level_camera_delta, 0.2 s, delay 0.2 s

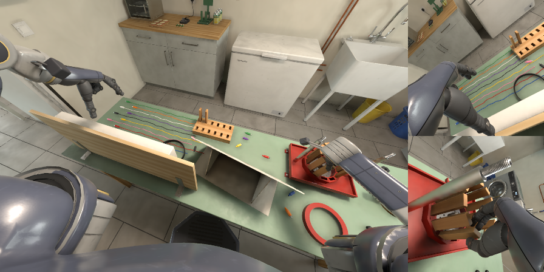R 543 547 237, 29 93 -24, 76 -7 65, 20, tips 15 29 124, 24 64 125, 6 64 125, -10 40 65, -22 40 57. L -319 297 351, 0 100 0, -33 0 -95, 96, tips 15 12 123, 23 -106 124, 6 -106 125, -10 -40 66, -21 -39 60. Base. Camera 1470, 0 81 59, 100 0 0

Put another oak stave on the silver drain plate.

R494429502500497500499t500501500i500499500m500500500r500500501l501499502 L500500500t500500500i500500500m500500500l500500500 B500500500
